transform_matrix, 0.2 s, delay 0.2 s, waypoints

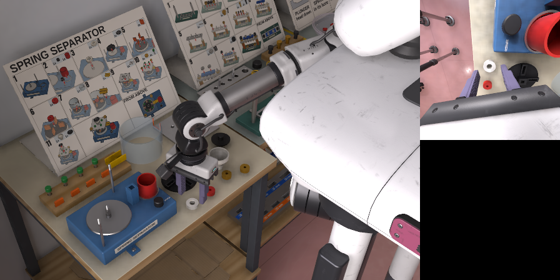R 578 -4 39, 0 1 -100, 96 27 0, 48. Base. Camera -70 582 989, 53 -53 -67, -70 -71 0
matrix: -0.268 0.963 0.003 0.578 0.963 0.268 0.005 -0.004 0.004 0.004 -1.000 0.039; gripper: 0.048
base: 0.000 0.000 0.000

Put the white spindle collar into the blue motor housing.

matrix: -0.281 0.960 0.003 0.577 0.960 0.281 0.002 -0.003 0.001 0.004 -1.000 0.029
